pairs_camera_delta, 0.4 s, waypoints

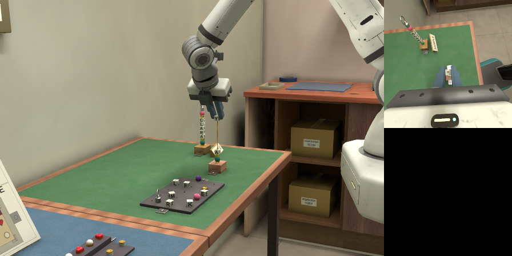R 72 -40 1357, 26 68 68, 90 9 -42, 14. Base. Camera 430, -2 -98 -22

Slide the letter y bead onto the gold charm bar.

position x=+1 y=+43 z=+9 rotation rx=+0.1 ry=-0.6 rz=-0.1 grip=-2 | base forward=+0 left=+0 turn_left=+0.0
